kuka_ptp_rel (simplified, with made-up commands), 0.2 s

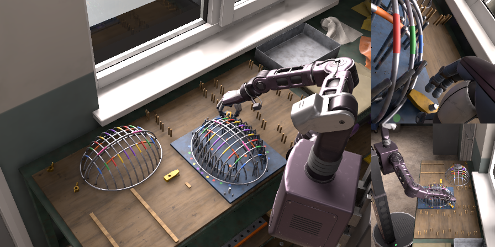R joints 96 99 -126 98 96 -24 -19, 370 -473 45, 2 -2 -100, 98 17 2, 29, tips 13 18 104, 20 59 105, 5 60 105, -8 34 55, -18 33 50. Torso joints 710. Base. Camera 123 711 1269, 22 -65 -73, -93 -36 3

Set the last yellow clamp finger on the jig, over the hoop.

PTP_REL {A1 -1.91, A2 2.74, A3 9.30, A4 2.92, A5 -1.27, A6 -7.58, A7 1.98}
GRIP(28.5)
